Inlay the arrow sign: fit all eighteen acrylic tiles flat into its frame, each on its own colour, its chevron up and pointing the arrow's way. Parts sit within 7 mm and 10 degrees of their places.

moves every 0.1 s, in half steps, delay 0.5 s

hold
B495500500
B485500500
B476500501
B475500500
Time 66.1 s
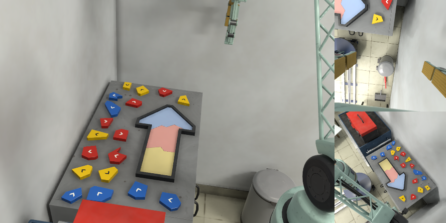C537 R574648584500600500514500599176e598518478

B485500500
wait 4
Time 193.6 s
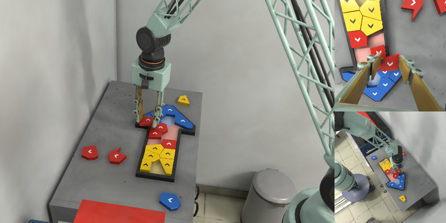C537 R495703502498600503406497534053e552525453

R500516500497500499500
R500508500
hold
hold
R500500500
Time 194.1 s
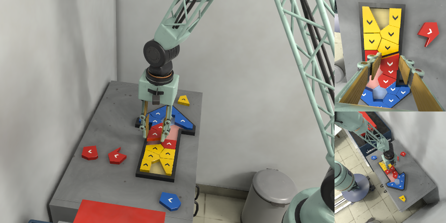C537 R501705486499600502403499523053e553522446

hold
hold
R498502501
R498506501
R498512501
R500514500
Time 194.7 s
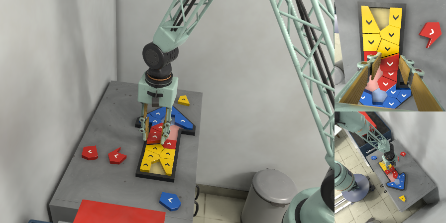C537 R501708486500600501403500523053e551523448

R500512500
R500510500
R500506500
R500504500500500500510
R500502500500500500506
hold
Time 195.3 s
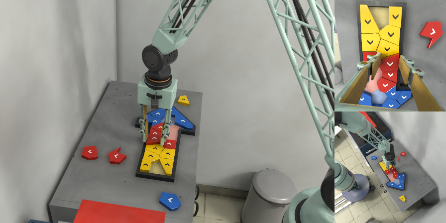C537 R501710486500600501403500523053e550524449

hold
hold
hold
R502496499
R500490500
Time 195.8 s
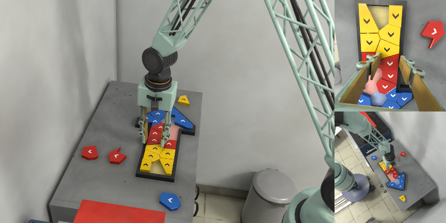C537 R501712486500600501403500523060e549525450

R497480499500498500500
R491472497499496498517
R472470486499486498500
R450474474500476500500
R427488462500466500500
R410498455500458500500
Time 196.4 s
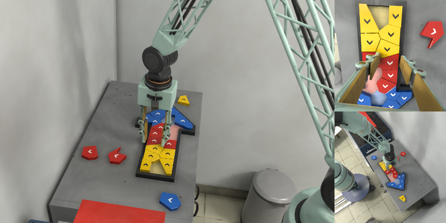C537 R501710486500600501403500522059e550524448

R403510451498454501500
R408514453498456501500
R426520465499464503500
R448524474497476503500
R475520487497488505500
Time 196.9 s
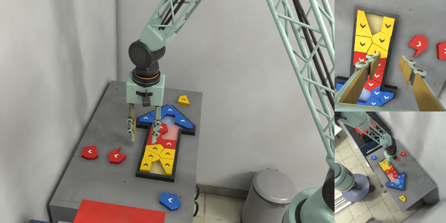C537 R489704480500600501400500502060e547523443

R490512495
hold
hold
R503500501
hold
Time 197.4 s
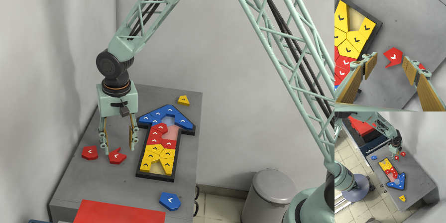C537 R469709470502600500404502470076e533531437

R500502500
R500506500
R500512500
R500522500500498500500
R498532501
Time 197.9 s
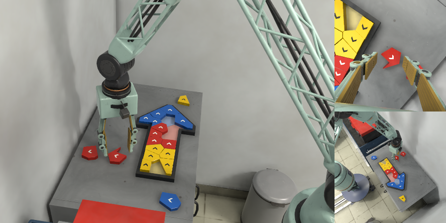C537 R469710470500600500405500470076e533531438

R498528501
R501516502
R500504500
R500502500
hold
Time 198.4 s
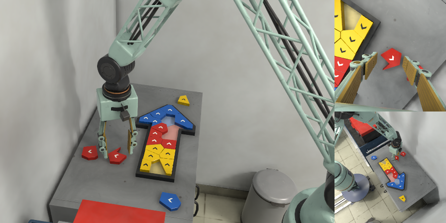C537 R469714470500600500405500469076e530534439

R500500500500500500479
hold
hold
hold
hold
hold
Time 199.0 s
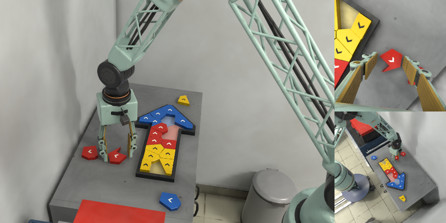C537 R469717470500600500405500469076e529535440

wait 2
R500494500500500500490
R500484500
R503466501
R506450505500504500500
R521448514500516500500
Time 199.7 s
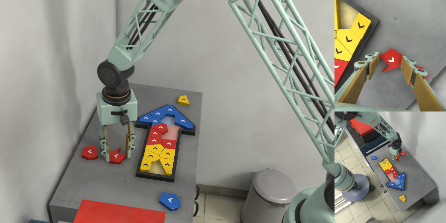C537 R469717470500600500405500469062e529535440

R541458531499530498500
R569476554499550498500
R592490572499566498500
R605498582499576498500
R610500585501580497500
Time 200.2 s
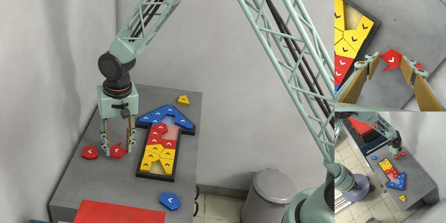C537 R470709470499600500404500472062e533531438

R610500583503580495500
R612500582503578495500
R604500578503574495500
R594502571503568495500
R567506552503550495500
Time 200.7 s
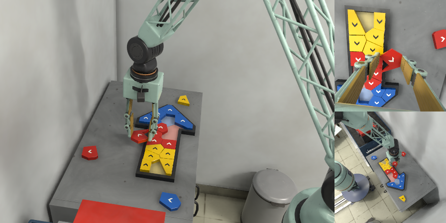C537 R491704487499600499404499526062e547525446

R541512531503528495500
R519518513503512495500
R506520505503504495500
R498516501
R498510501
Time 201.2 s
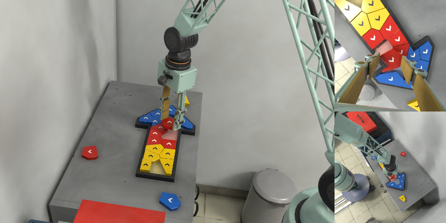C537 R519704508498600499444500583062e564522460

hold
hold
hold
R497502499
R497506499500498500500
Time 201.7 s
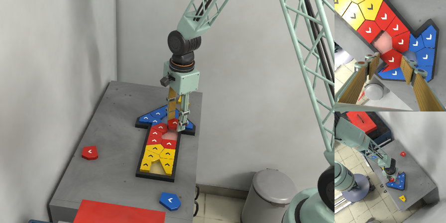C537 R522708510501600500449501586062e563524463

R498512501
R500514500
R500516500
R502514499
R500512500
R500506500
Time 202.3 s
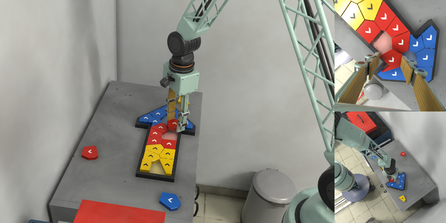C537 R521709510501600500449501586062e562525463

R500504500
R500502500500500500510
R500502500500500500506
hold
R500500500
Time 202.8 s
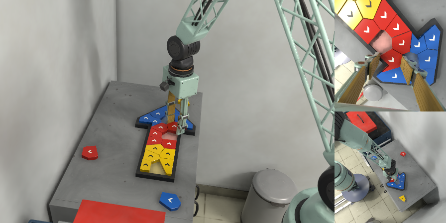C537 R521713510501600500448501586062e560527466

hold
hold
hold
hold
hold
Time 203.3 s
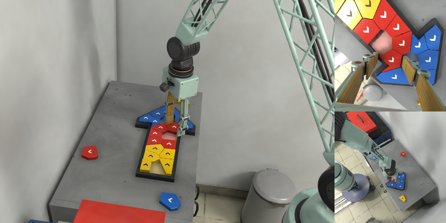C537 R521714510501600500448501586070e560527466

R500496500
R500488500
R499474496
R498464488500498500513
R498464461500490500500
R497470432500482500500
R494482399500474500500
R493492377498468501500
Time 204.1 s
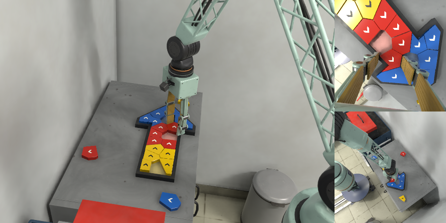C537 R521712510501600500448501586068e561526464

R493498364497464499500
R492500362497464499500
R492500360496464499500
R492500362494466500500
R494500361494464500500
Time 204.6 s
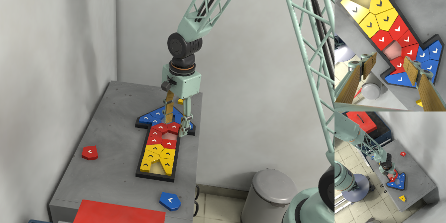C537 R521705497500600501438500579081e564519453

R492502362494464500500
R494510366494466500500
R494516374494468500500
R494522401492474500500
R497524430492482500500
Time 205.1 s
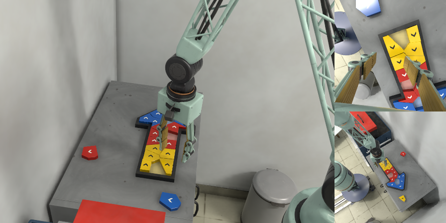C537 R518704461501600503416499555081e560513432

R499520465492490500500
R500512485
hold
hold
hold
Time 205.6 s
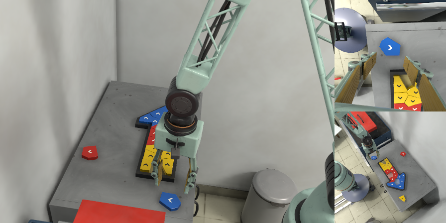C537 R517707428500600503404499528081e554511413

R500500500
hold
R500504500
R500512500
R500522500
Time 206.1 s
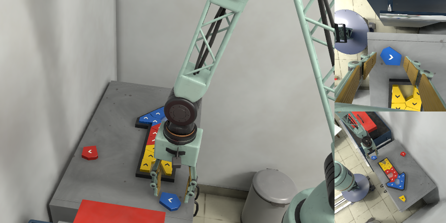C537 R517710423500600500403500523081e551513413

R498528501
R498524501
R500514500
R500506500
hold
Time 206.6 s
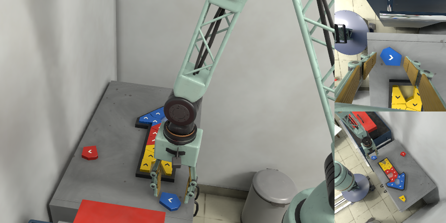C537 R517712423500600500403500524081e549515414

hold
R500498500500502500479
hold
hold
hold
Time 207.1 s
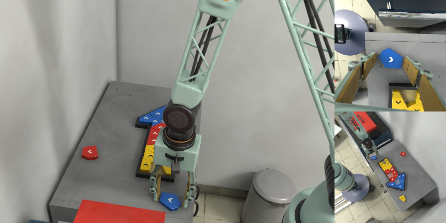C537 R516716423500600500403500524081e544517415

hold
hold
R500494500500500500490
R500486500
R500466500
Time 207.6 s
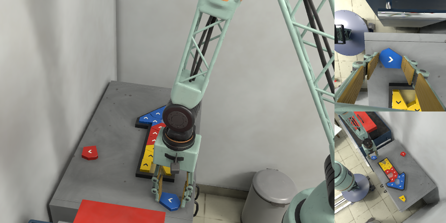C537 R516716423500600500403500524068e545517415

R499450504
R503446522500510500500
R500458546500520500500
R498478580500534500500
R498492606501544497500
R498500622503550497500
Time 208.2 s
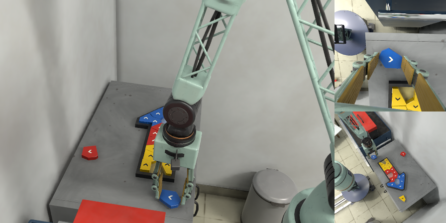C537 R516711423500600500403500524068e548515414

R500500628504552499500
R501502630506554500500
R501502630508554500500
R498502628508554498500
R498500628508552498500
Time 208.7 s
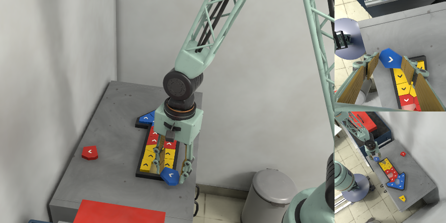C537 R516703441500600498413501550068e559510421

R498502628506552498500
R500502628506554498500
R500502628506554498500
R498502626508552498500
R498502620508550498500
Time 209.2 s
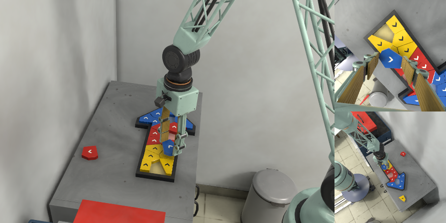C537 R515703475499600498447501585068e561515440

R499504609506546498500
R500508580506532500500
R499514549506520500500
R500518521
R500520506
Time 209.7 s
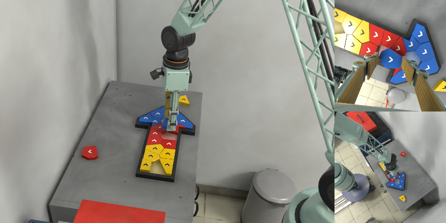C537 R515703511500600499497501600068e562524461

R497514499
R497510499
hold
hold
hold
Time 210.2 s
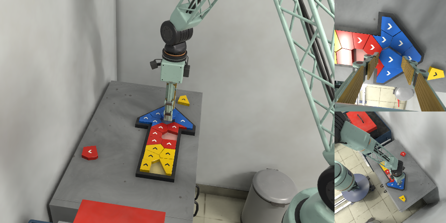C537 R515706523501600500514500599068e561528468

R500502500498502501500
R501506502499502503500
R501510502
R500514500
R499514498
R500512500
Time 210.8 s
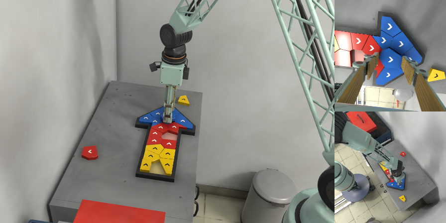C537 R515708523501600501514499599068e560529469

R500506500
R500504500500500500510
R500502500500500500506
R500500500
hold
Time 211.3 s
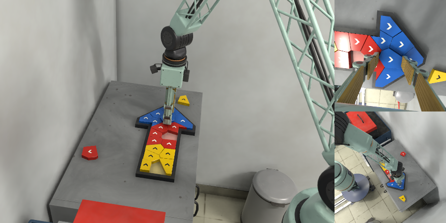C537 R515711523500600500515500599068e559530470

hold
hold
R500496500
R500490500
R501478502
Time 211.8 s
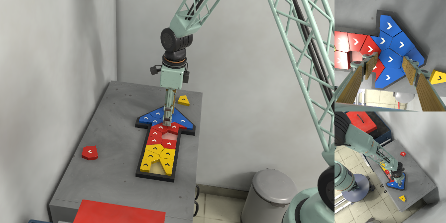C537 R515712523500600500515500599074e559531471

R505470509
R513470527500504500500
R522478552497506499500
R532488576497506499500
R539496592500508500500
R544500599502510499500
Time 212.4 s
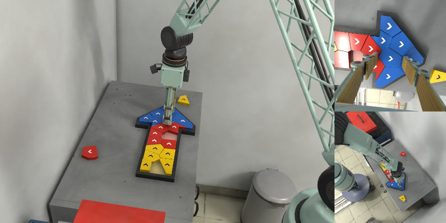C537 R515709524500600501515499599074e561529469

R544502601502510499500
R544508599502508499500
R542516594502508499500
R532522576504506499500
R522524552504504499500
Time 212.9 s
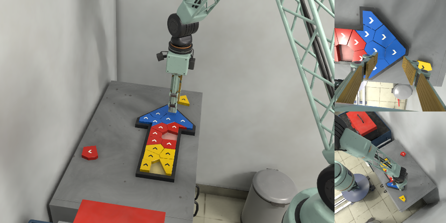C537 R523704541500600499521501598074e568532479

R510520526
R503512510
hold
R500500500
hold
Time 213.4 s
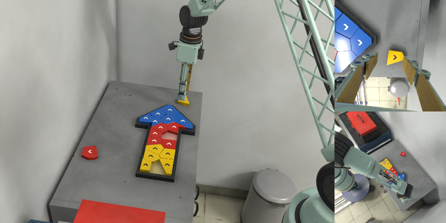C537 R532707563500600498527502596074e572539491

R500500500502502499500
hold
hold
R500506500
R500512500
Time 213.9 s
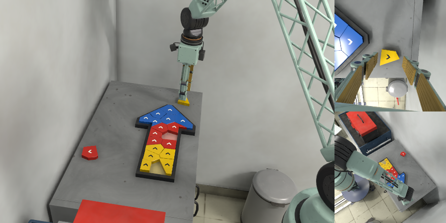C537 R534710567500600499528501596074e572542494

R500522500
R499528498
R499524498
R500516500
hold
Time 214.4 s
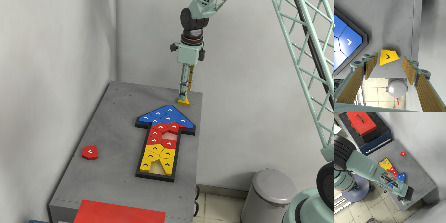C537 R534710567500600500529500596074e572542493

hold
hold
R500500500500500500478
hold
R500500500
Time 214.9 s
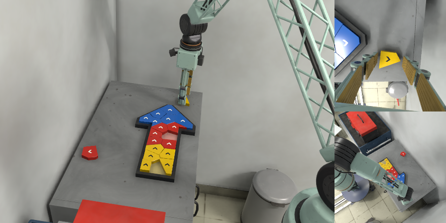C537 R534716566500600500529500596074e571544496

hold
hold
hold
hold
hold
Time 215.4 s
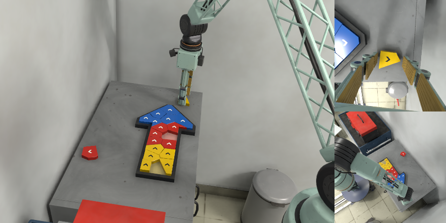C537 R534716566500600500529500596067e571545496

R500494500
R500484500
R499464498
R498450494
R495448477
R488458456
R480476424499496498500
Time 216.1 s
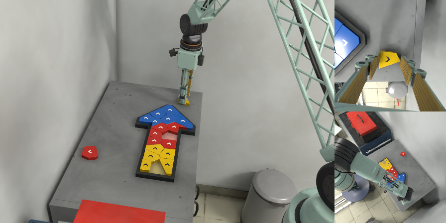C537 R534715566500600500529500596060e571544495

R473490400
R468498384497496499500
R469498380496494499500
R469500380496494499500
R470500377496494499500
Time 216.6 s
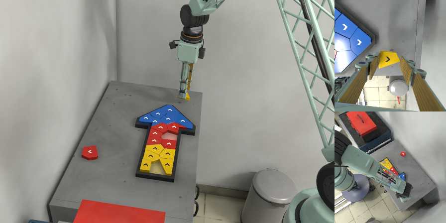C537 R532704560500600501528499596060e573537488

R469500380
R469500380494496502500
R468500378494494500500
R468500378494494500500
R468500378494494500500
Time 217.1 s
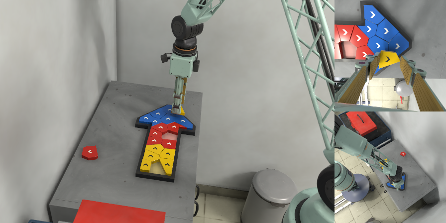C537 R524703529501600502524498597060e568527471

R469500380494494502500
R468500378496494501500
R469500380496496499500
R470500386494496500500
R472502398494496500500
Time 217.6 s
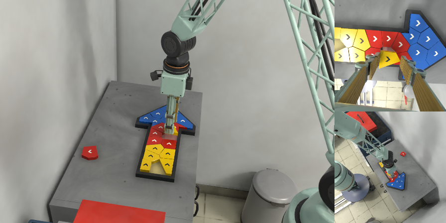C537 R515703497501600502519498598060e562520454

R479506427494496502500
R486512456
R494518481
R498520494
R500516500
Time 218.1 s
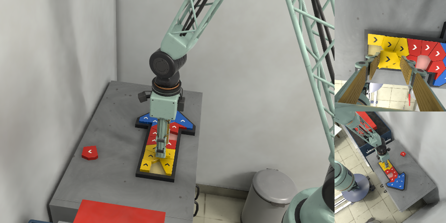C537 R508703466502600502515497599060e556516436

R498508501
R498502501
hold
hold
hold
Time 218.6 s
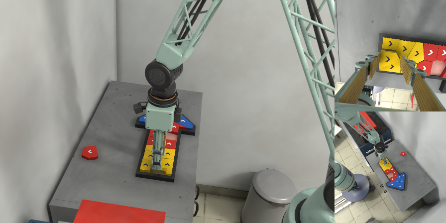C537 R505708457501600500514500599060e551518432

R500504500
R500506500500498500500
R500510500
R500512500
R500514500
R500512500
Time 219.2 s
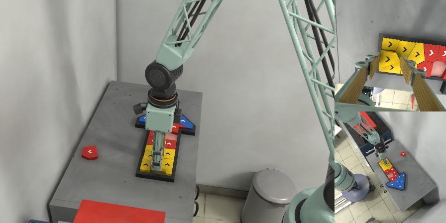C537 R505708457501600500514500599060e550518432

hold
R500504500500500500510
R500502500500500500506
hold
hold
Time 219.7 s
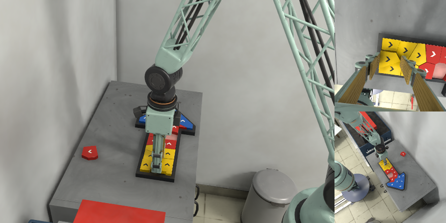C537 R505711457501600500513500599060e548520434

hold
hold
hold
hold
R500496500
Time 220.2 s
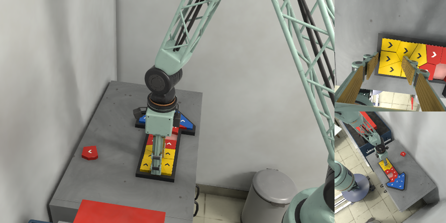C537 R505712457501600500513500599066e547520434

R500490500
R498480501
R490472503500502500511
R467470508500506500500
R442476516500508500500
R415488523500512500500
R396496529500514500500
R386500532500516500500
